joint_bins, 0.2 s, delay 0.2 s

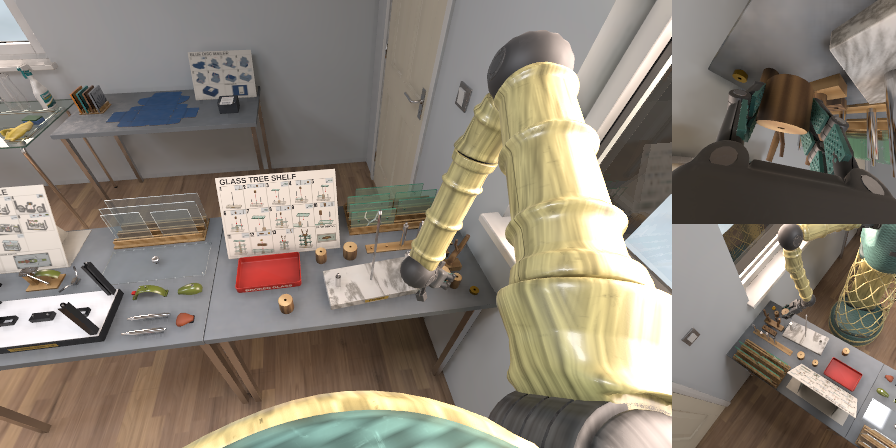R joints 112 34 -2 120 41 61 -2, 536 -563 89, 23 -67 -70, 95 33 0, 56. Torso joints 811. Base. Head -23 45. Camera 125 -33 894, 65 -27 -70, -38 -92 0

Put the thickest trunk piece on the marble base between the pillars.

146 119 119 144 114 129 119 107 128 128 128 128 128 128
